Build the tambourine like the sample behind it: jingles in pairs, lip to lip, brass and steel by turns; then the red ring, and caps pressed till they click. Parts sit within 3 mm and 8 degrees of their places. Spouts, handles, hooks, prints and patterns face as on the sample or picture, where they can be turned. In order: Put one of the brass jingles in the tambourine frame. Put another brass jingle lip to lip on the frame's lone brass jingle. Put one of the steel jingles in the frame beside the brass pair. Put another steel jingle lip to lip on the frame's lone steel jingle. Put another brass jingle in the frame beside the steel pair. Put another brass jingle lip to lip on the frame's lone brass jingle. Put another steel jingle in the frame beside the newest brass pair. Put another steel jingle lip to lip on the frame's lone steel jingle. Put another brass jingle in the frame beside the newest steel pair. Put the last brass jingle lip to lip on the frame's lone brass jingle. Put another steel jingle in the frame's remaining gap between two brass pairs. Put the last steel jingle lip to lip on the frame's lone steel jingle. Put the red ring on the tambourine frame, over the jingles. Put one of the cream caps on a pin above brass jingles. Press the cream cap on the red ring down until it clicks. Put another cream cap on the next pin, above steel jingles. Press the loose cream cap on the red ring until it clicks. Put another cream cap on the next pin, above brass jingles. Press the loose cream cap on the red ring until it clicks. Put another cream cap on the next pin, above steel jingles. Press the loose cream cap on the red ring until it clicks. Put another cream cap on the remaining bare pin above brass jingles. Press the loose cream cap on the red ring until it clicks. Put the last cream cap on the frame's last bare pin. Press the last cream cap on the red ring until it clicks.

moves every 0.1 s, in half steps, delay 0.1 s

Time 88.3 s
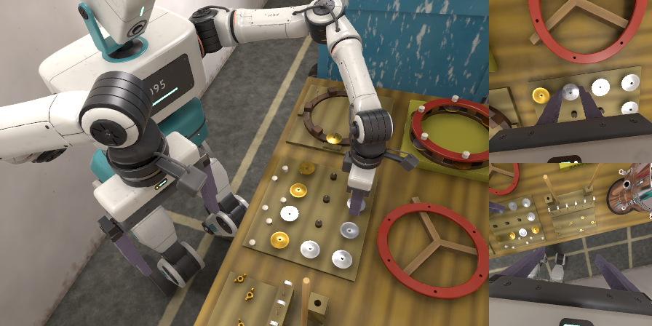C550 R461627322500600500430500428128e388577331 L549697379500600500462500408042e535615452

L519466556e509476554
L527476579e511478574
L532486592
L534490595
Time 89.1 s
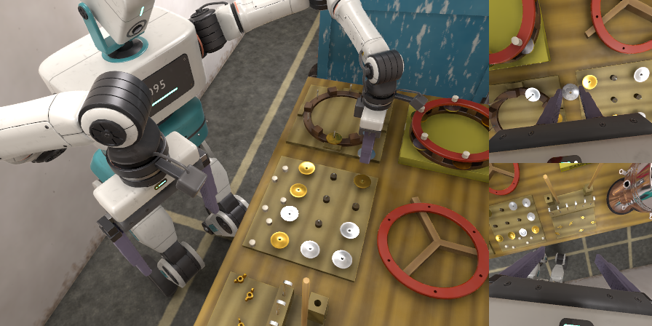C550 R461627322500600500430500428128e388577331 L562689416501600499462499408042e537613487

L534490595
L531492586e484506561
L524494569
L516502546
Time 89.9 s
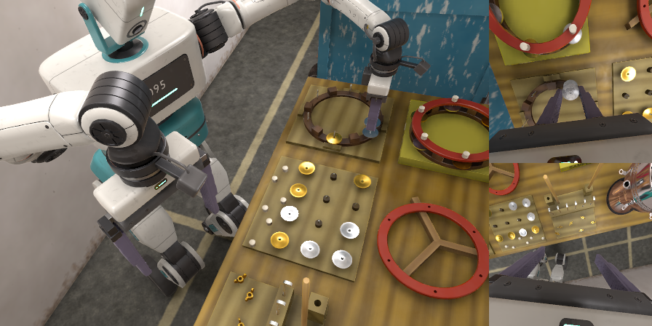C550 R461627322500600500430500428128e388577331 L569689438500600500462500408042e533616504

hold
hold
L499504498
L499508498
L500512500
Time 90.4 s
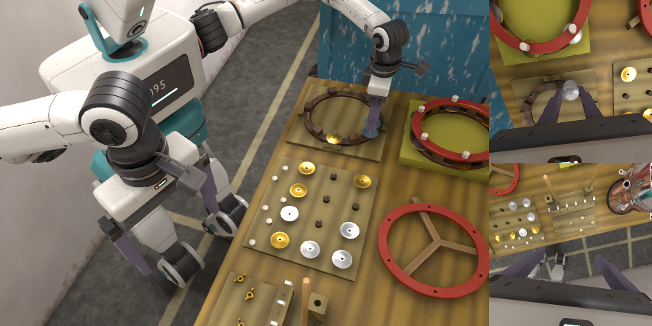C550 R461627322500600500430500428128e388577331 L569690438500600500462500408042e533616504

L500516500
L500522500
L500528500
L500530500
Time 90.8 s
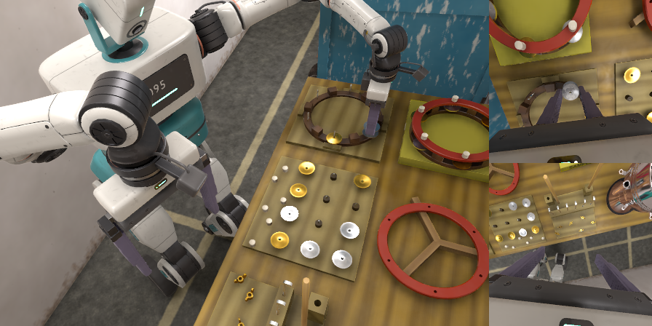C550 R461627322500600500430500428128e388577331 L569694438500600500462500408042e534618503

L500526500
L500514500
L500504500
hold
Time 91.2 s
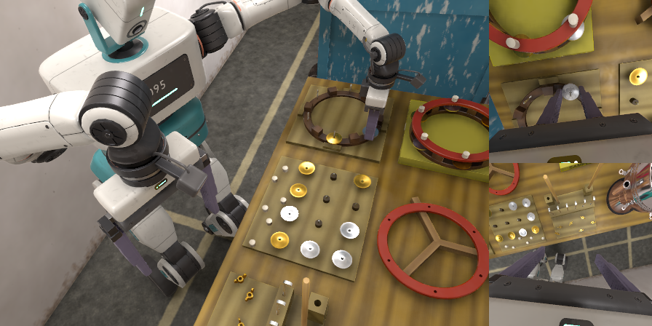C550 R461627322500600500430500428128e388577331 L569698438500600500462500408042e534619503

hold
L500500500500500500508
hold
hold
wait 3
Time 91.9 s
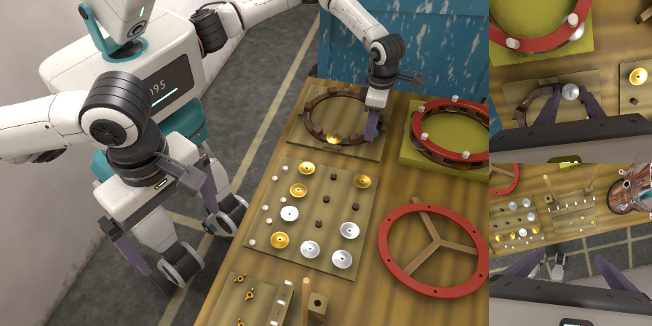C550 R461627322500600500430500428128e388577331 L569698438500600500462500408050e534619503

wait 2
L500480500
L499460498
L497446490
L492446477500500500505
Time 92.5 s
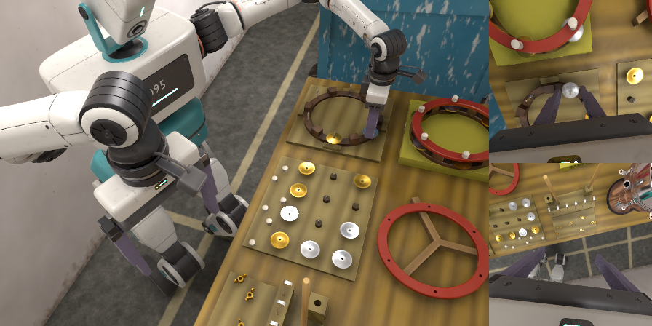C550 R461627322500600500430500428128e388577331 L569692437500600500462500408050e534617503

L483470448
L476498422e517478436
L472514411e518480424
L470516407e514484422
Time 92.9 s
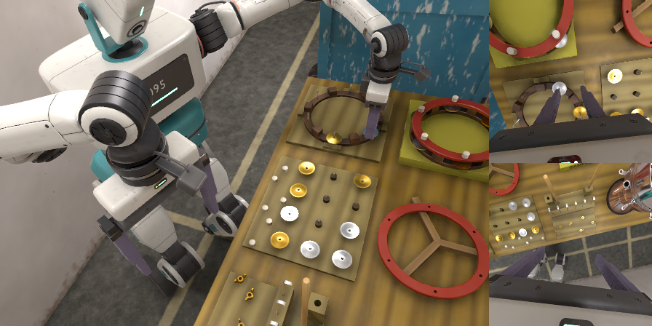C550 R461627322500600500430500428128e388577331 L565688425500600500462500408054e536613492

L468514408
L469514410
L474514419
L480516434
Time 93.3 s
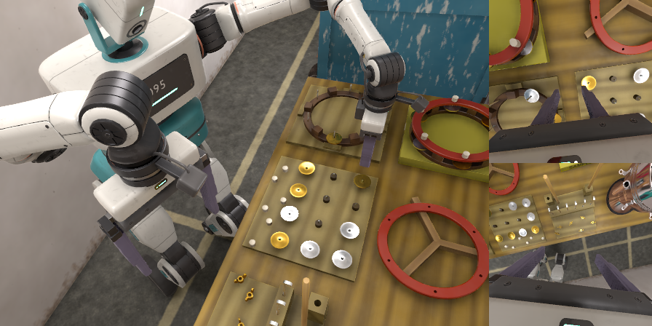C550 R461627322500600500430500428128e388577331 L558691405500600500462500408055e538612474

L486518458
L492520477
L497516490
hold
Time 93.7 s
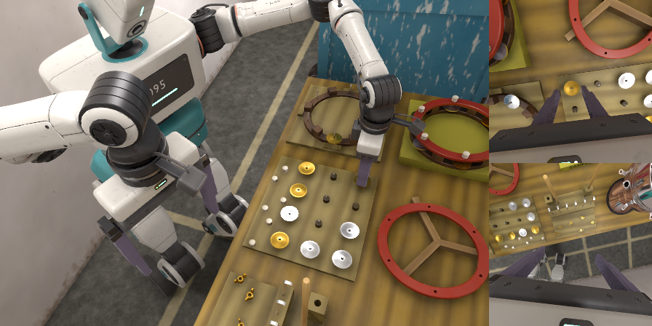C550 R461627322500600500430500428128e388577331 L556695397500600500462500408055e538613468

hold
hold
L501510502
L501522502
L501528502
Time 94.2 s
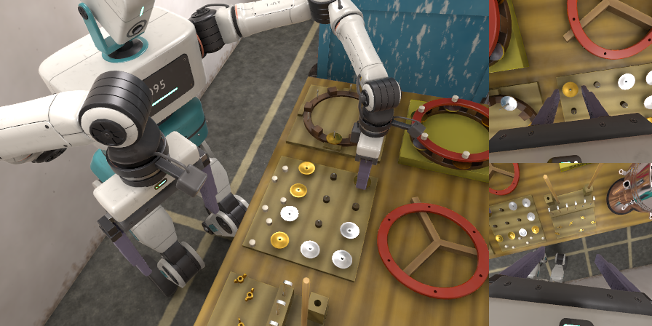C550 R461627322500600500430500428128e388577331 L556697397500600500462500408055e538614468

L500522500
L500512500
hold
hold
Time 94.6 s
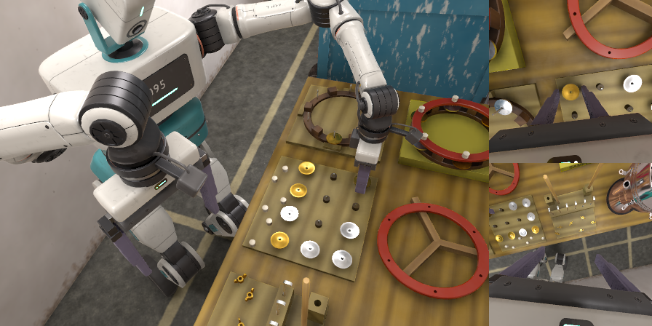C550 R461627322500600500430500428128e388577331 L556701397500600500462500408055e539616468

L500500500501500502484
hold
hold
hold
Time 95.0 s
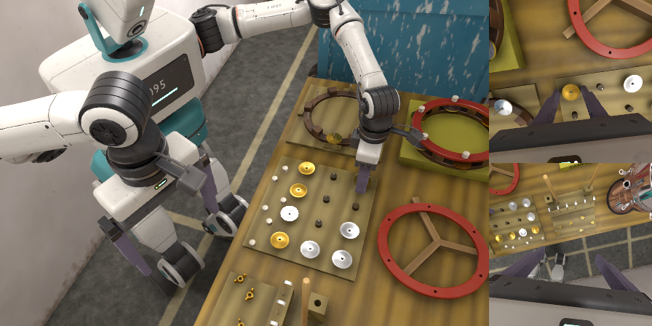C550 R461627322500600500430500428128e388577331 L556701397500600500462500408043e539616468

hold
hold
L500478500
L501458502
L505448513e495470516
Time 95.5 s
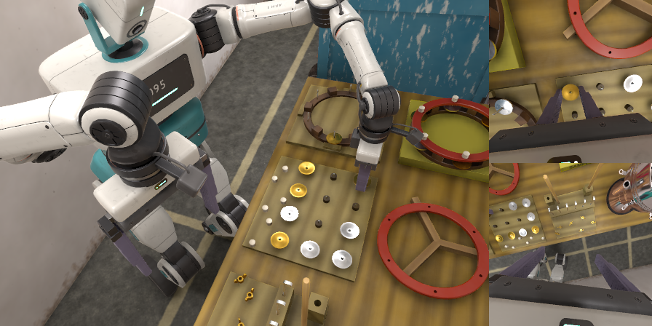C550 R461627322500600500430500428128e388577331 L556698397500600500462500408042e538614468

L511450533e497474531
L521466559
L531486581
L535496593
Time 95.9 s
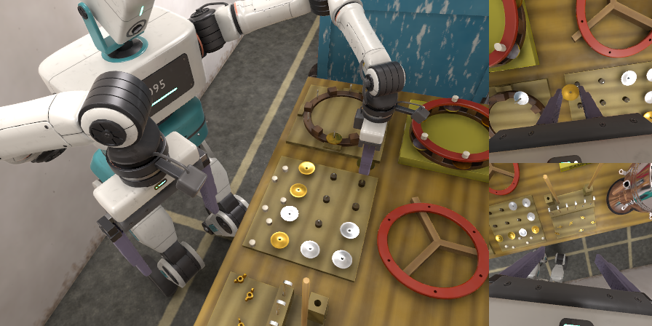C550 R461627322500600500430500428128e388577331 L559689406500600500462500408042e538611480

L535496597
L535494597
L535496597
L535496597
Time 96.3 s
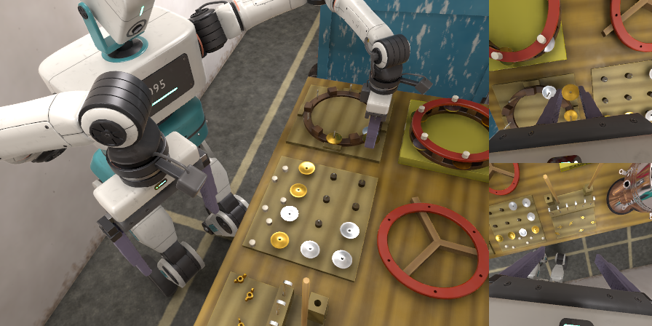C550 R461627322500600500430500428128e388577331 L567688427500600499462499408042e535615497

L535496597e476510565
L535494597
L533494594
L530496584
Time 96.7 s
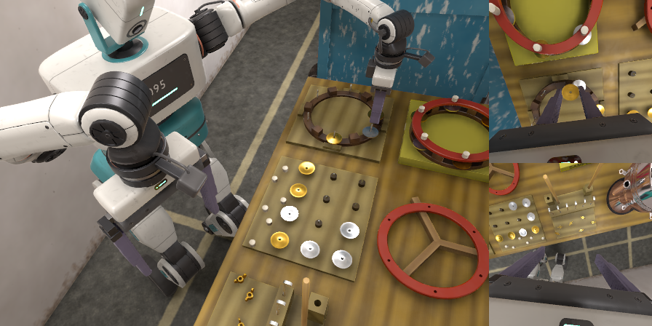C550 R461627322500600500430500428128e388577331 L574687448500600499462499408042e530618511

L527498570
L519506547
L511512528
L505510513
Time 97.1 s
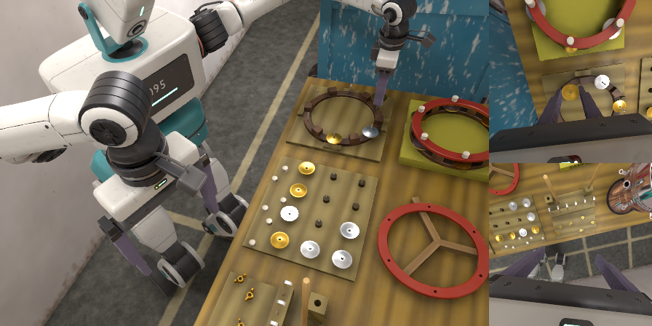C550 R461627322500600500430500428128e388577331 L579687461500600500462499408042e528621516

hold
hold
L499500498
hold
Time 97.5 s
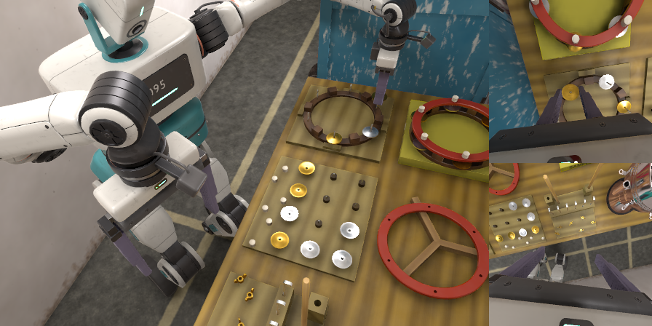C550 R461627322500600500430500428128e388577331 L580688463500600500462500408042e527622516

hold
L499504498
L499508498
L500514500
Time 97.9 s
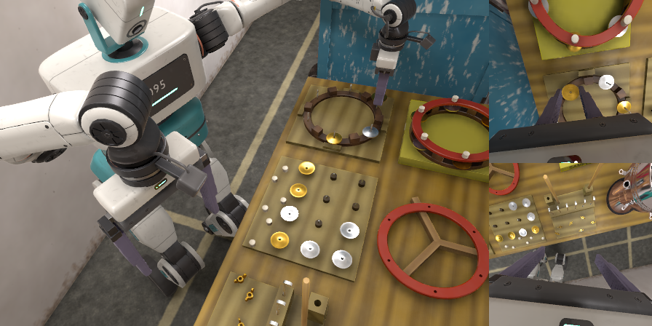C550 R461627322500600500430500428128e388577331 L580689462500600500462500408042e528622516

L500520500
L500528500
L500532500
L500534500
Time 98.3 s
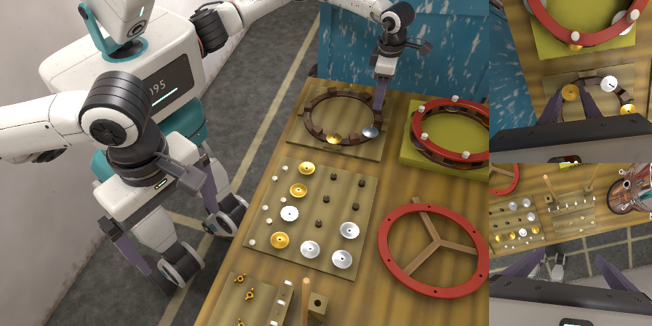C550 R461627322500600500430500428128e388577331 L579695462500600500462500408042e528623516

L500530500
L500518500
hold
hold
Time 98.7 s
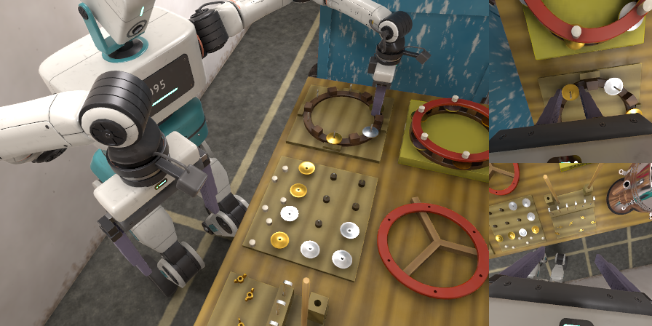C550 R461627322500600500430500428128e388577331 L579699462500600500462500408042e528623516

L500500500500500500508
hold
hold
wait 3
L500476500
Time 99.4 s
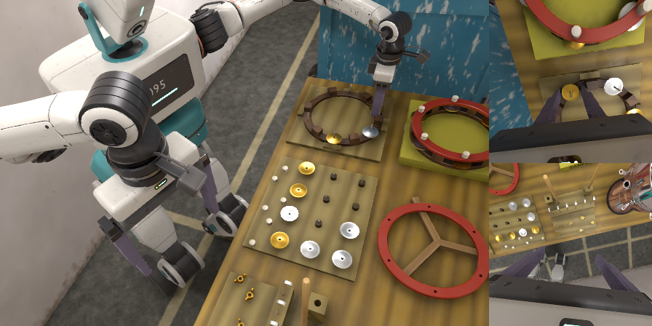C550 R461627322500600500430500428128e388577331 L579699462500600500462500408050e528623516

L499454498
L490440490
L478440476
L455462452e502480492
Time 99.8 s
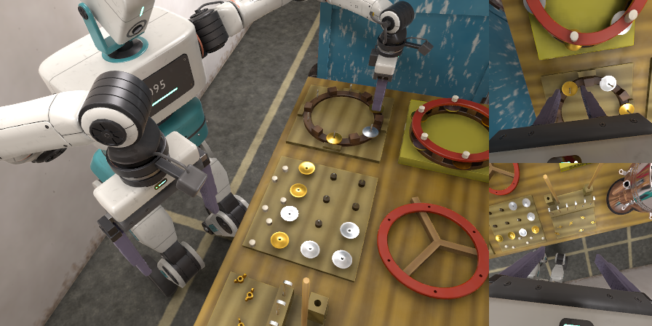C550 R461627322500600500430500428128e388577331 L578689461500600500462500408050e528622516

L435490431500500500505
L425504422
L425506420
L425506420
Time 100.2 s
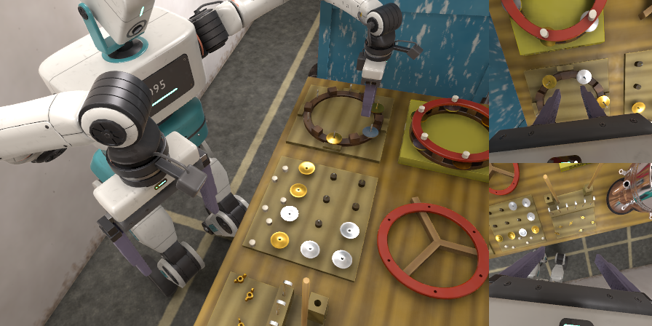C550 R461627322500600500430500428128e388577331 L564687446501600500462501408050e530618511

L424506419
L425504420
L425504420e518474442
L425506420e517470431
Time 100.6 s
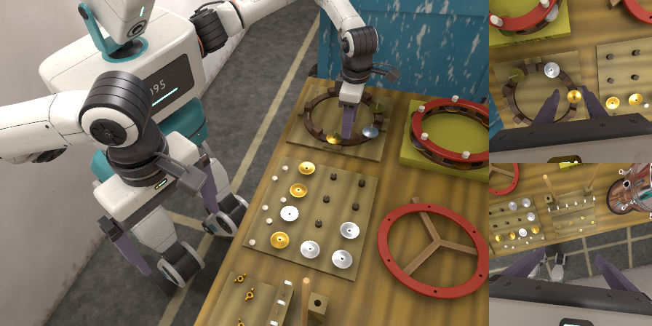C550 R461627322500600500430500428128e388577331 L548688428501600500462501408055e534614500

L425504420e514470426
L425504420
L425504420
L425506420
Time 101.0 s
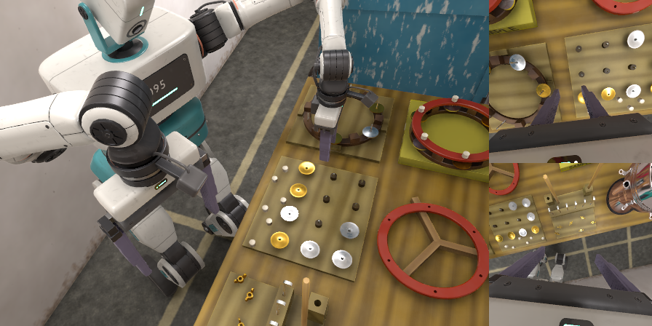C550 R461627322500600500430500428128e388577331 L531689411500600501462501408055e537608482

L428506423
L438510433e493488421
L452516449
L473524471
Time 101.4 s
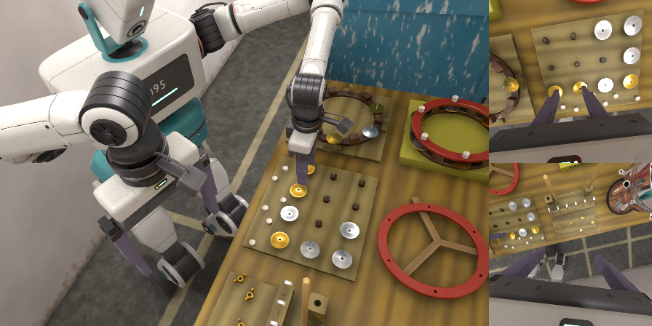C550 R461627322500600500430500428128e388577331 L516691396500600501462501408055e536606464

L492530489
L499522498
L500508500
hold
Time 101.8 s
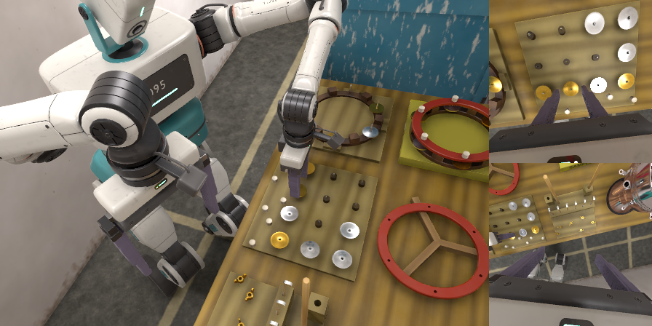C550 R461627322500600500430500428128e388577331 L514696393500600500462500408055e536608462

hold
L500512500
L500524500
L500526500
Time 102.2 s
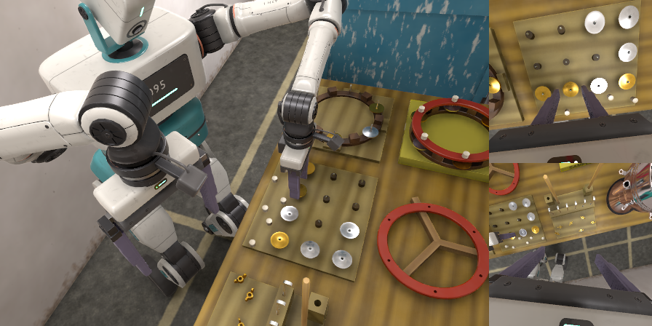C550 R461627322500600500430500428128e388577331 L514698393500600500462500408055e536609462

L500522500
L500514500
hold
hold
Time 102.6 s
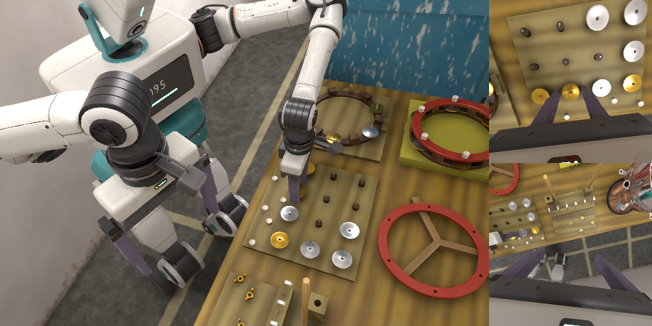C550 R461627322500600500430500428128e388577331 L514701393500600500462500408055e537611461

L500498500500500500484
hold
hold
hold
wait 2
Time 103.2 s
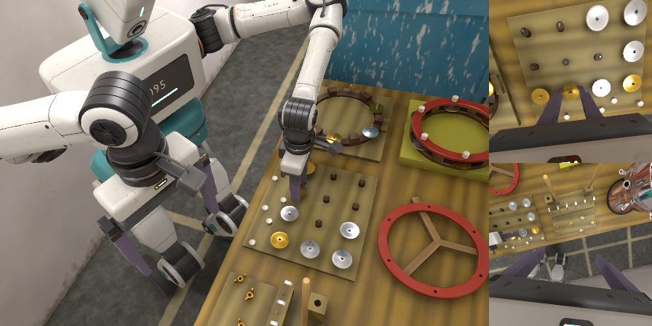C550 R461627322500600500430500428128e388577331 L514701393500600500462500408042e537611461

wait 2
L500480500
L503458501
L510444510
L521444522
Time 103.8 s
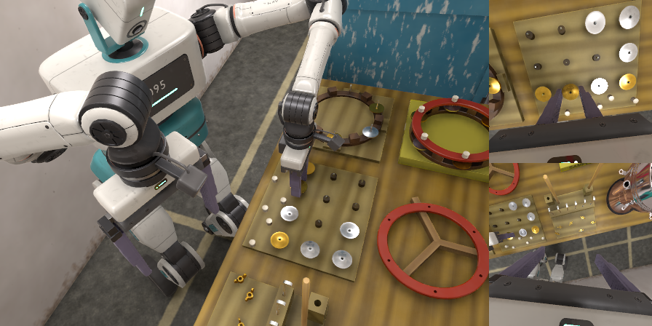C550 R461627322500600500430500428128e388577331 L515693394500600500462500408042e536608464

L543464545e502486563
L561486565e504500578
L571498575e502512588
L572498577
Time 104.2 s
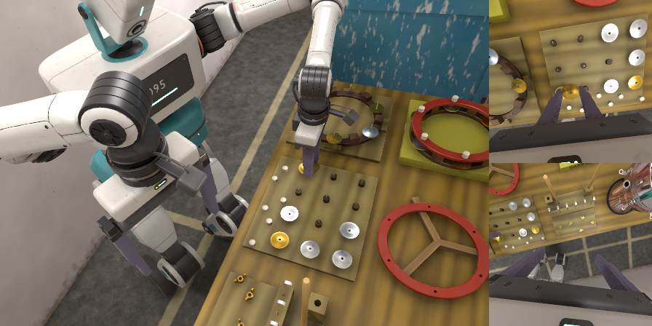C550 R461627322500600500430500428128e388577331 L527689407500600499462499408042e537608480

L572498577
L573498579
L575498578
L574496576
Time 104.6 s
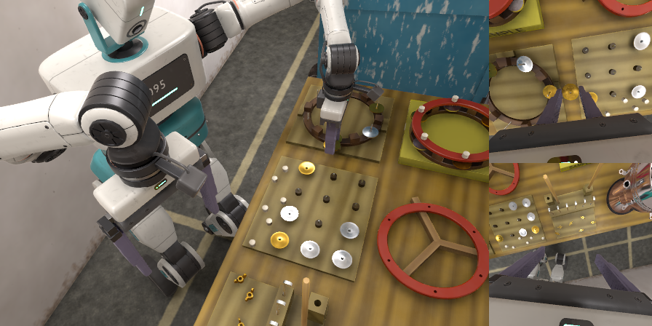C550 R461627322500600500430500428128e388577331 L543688423499600499462499408042e535613498

L574496576e482518558
L575498578e480516552
L573498579e480518547
L572498577e483520539
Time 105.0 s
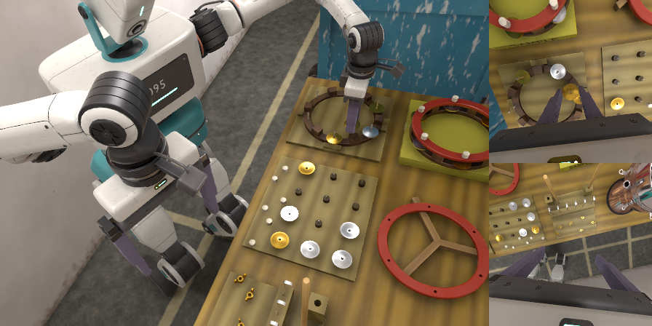C550 R461627322500600500430500428128e388577331 L559687440499600499462499408042e530618510

L572498577e485516531
L571498575e489514522
L564496567e491508516
L553498555
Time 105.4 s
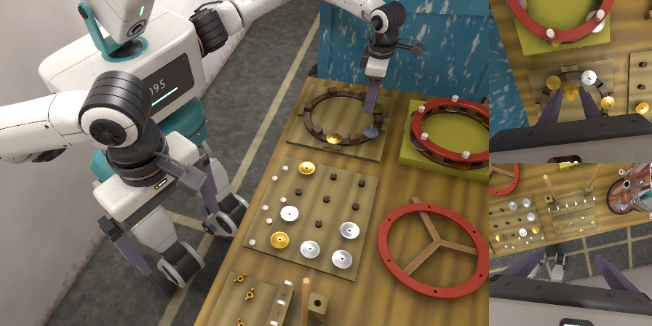C550 R461627322500600500430500428128e388577331 L574687457499600500462499408042e528621516

L536506537
L520514521
L509510509
hold
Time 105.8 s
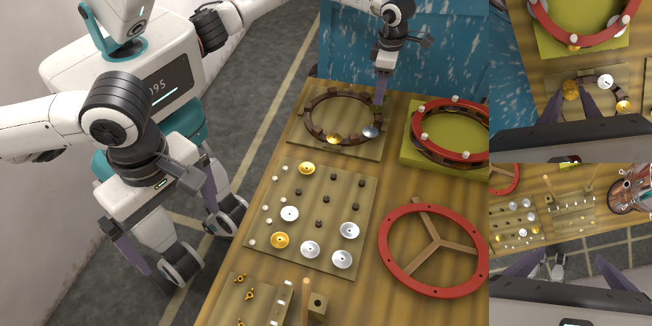C550 R461627322500600500430500428128e388577331 L579689462500600500462500408042e527621516

L500500500
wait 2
L500504500
L500508500
L500512500
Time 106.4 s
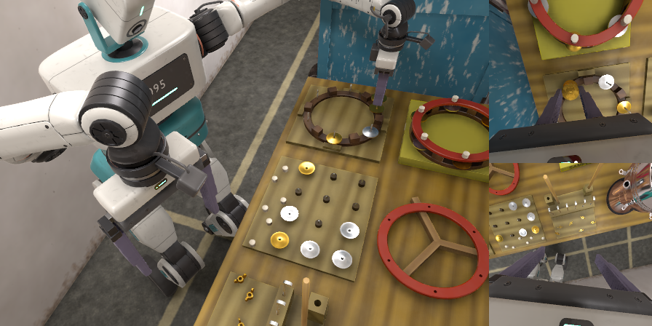C550 R461627322500600500430500428128e388577331 L579689462500600500462500408042e527622516

L500516500
L500524500
L500528500
L500528500
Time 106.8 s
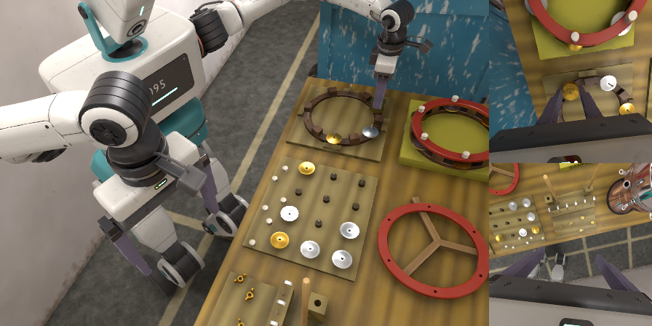C550 R461627322500600500430500428128e388577331 L579694462500600500462500408042e528623516

L500524500
L500516500
hold
hold
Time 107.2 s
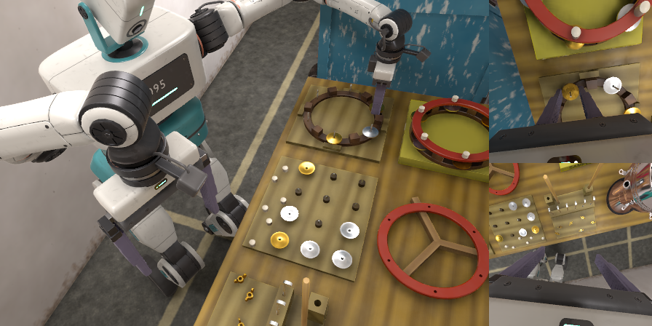C550 R461627322500600500430500428128e388577331 L579698462500600500462500408042e528623516

hold
L500500500500500500510
L500500500500500500508
hold
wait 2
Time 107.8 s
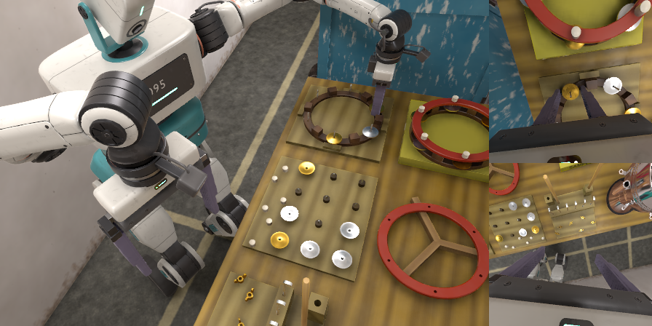C550 R461627322500600500430500428128e388577331 L579698462500600500462500408050e528623516

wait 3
L500478500
L498456496
L493444483
L488446466
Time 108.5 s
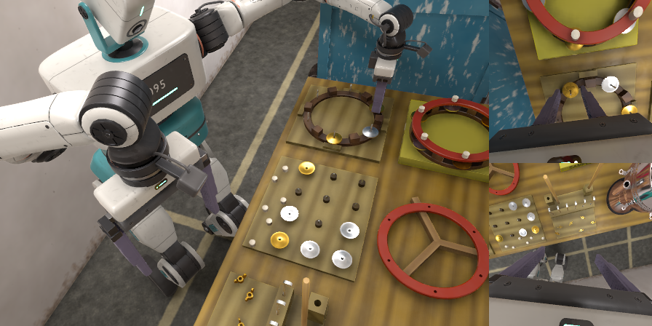C550 R461627322500600500430500428128e388577331 L579692462500600500462500408050e528622516

L477468437e515474469
L467494415500500500505
L463506404
L463508399
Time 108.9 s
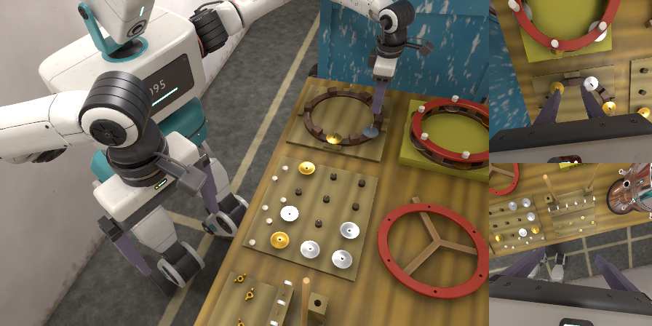C550 R461627322500600500430500428128e388577331 L574687447500600500462500408050e532617507

L463506399
L461506400e521480429
L461506400e516476425
L462506402
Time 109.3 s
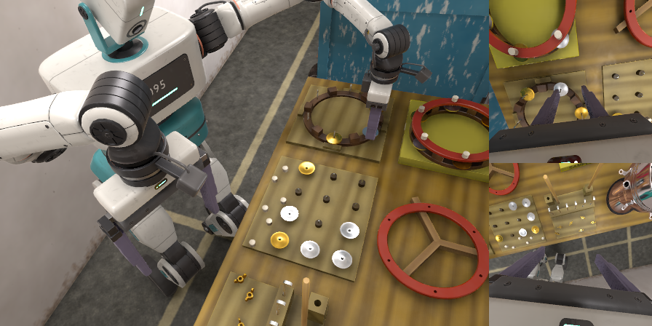C550 R461627322500600500430500428128e388577331 L565688425500600500462501408055e536612491

L464506401
L464508401
L461506400
L462506402
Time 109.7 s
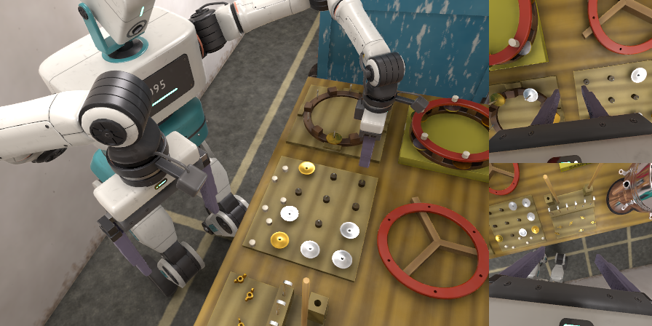C550 R461627322500600500430500428128e388577331 L557690403500600500462500408055e538611472

L464506401
L464506401e483498407
L461506400
L462506402
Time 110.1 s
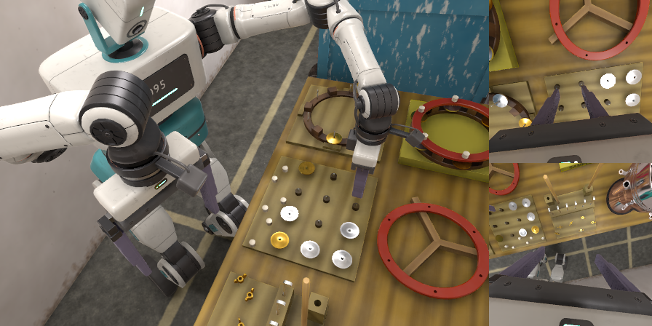C550 R461627322500600500430500428128e388577331 L549691382500600500462500408055e534611452

L465506412
L473508426
L483516448
L491520471
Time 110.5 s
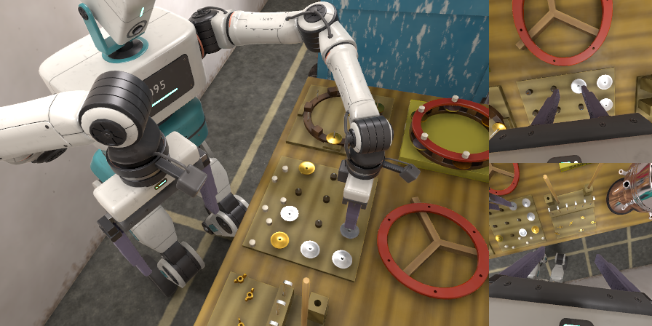C550 R461627322500600500430500428128e388577331 L542693364500600500462500408055e528615436

L496514489
hold
hold
L503500501
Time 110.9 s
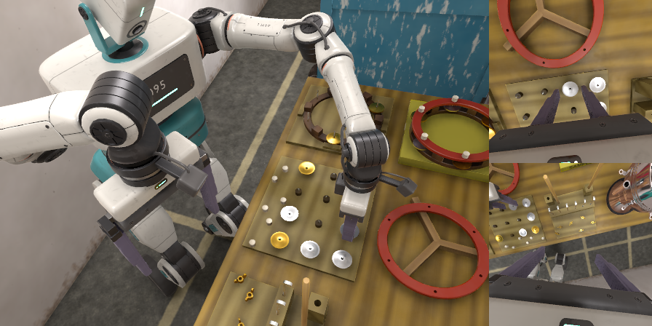C550 R461627322500600500430500428128e388577331 L541695361500600500462500408055e528616434

L503502501
L500512500
L500524500
L500526500
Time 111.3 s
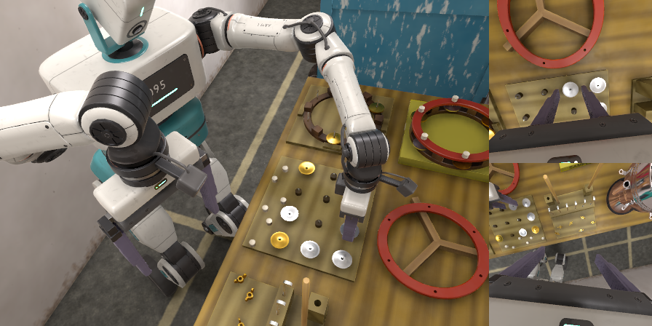C550 R461627322500600500430500428128e388577331 L541697361500600500462500408055e528617434

L500522500
L500512500
hold
L500500500
